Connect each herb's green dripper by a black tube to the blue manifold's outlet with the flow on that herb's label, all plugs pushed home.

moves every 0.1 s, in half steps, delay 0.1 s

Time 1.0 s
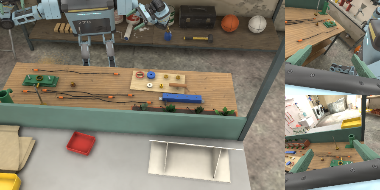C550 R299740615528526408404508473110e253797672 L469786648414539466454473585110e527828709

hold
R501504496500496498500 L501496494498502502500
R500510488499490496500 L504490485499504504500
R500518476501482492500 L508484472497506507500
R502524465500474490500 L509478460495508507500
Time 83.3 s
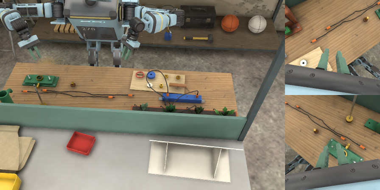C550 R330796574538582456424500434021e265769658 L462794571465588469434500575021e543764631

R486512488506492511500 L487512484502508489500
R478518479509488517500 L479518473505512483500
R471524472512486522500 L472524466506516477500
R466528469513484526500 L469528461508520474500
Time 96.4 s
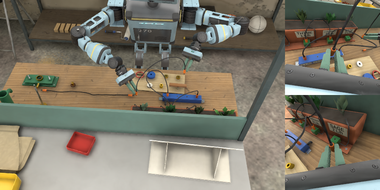C550 R480821526556550434424500435012e390782610 L552801551457551425413500550012e645776626

hold
hold
hold
hold
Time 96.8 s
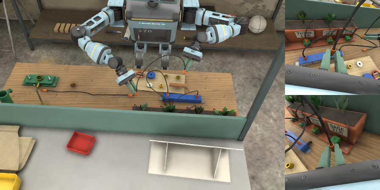C550 R480821526556550434424500435012e390782610 L552801551457551425413500550012e645776626

R510504484
R523510468500500498500
R533516454
R538520447498500498500
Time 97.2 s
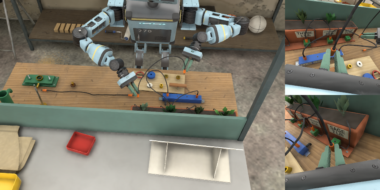C550 R483823521556550434424500435012e393782607 L552801551457551425413500549012e645776626

R538522447
R534522450498500498500
R523526466e537508480
R510530486
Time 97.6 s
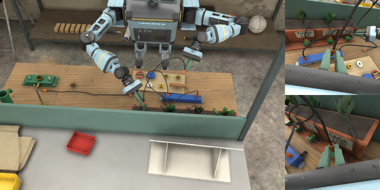C550 R491828510557548434424500435012e404785600 L552801551457551425413500549012e645776626

R502528498 L500500500
R498522500
R498520500500500502500
R498522500
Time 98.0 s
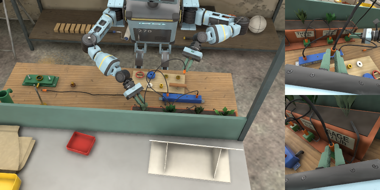C550 R491832509557548433424500435012e407788598 L552801551457551425413500550012e645776626

R498522500
hold
hold
hold
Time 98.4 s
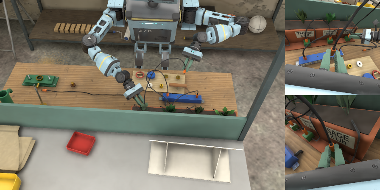C550 R491833509557547433424500435012e407790599 L552801551457551425413500550012e645776626

R498522500507500503500
R498530502507500505500
R498538502507502507500
R496542503
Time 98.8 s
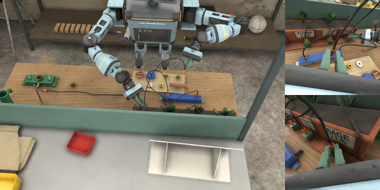C550 R491834509557548433424500435012e407789598 L552801551457551425413500550012e645776626

R496542503
R496542503509500507500
hold
hold
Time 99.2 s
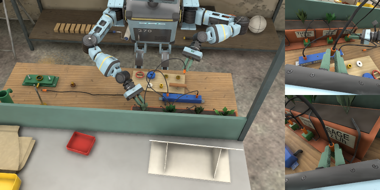C550 R491834509557548433424500435012e407790598 L552801551457551425413500550012e645776626

R498524502507502505500
R498512502504502501514
R498504502
R500488500500500500500
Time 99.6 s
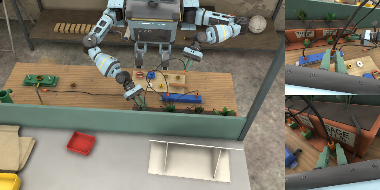C550 R491836509557548433424500435026e407791599 L552801551457551425413500550012e645776626

hold
R500494500
R501488496e504482497
R505478493e507474495
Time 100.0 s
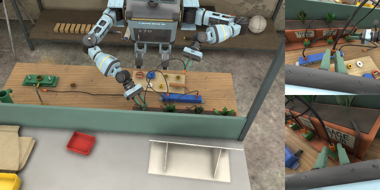C550 R491834509557549433424500435026e407790599 L552801551457551425413500550012e645776626

R507470493e507472495
R505474495
R503482495
hold
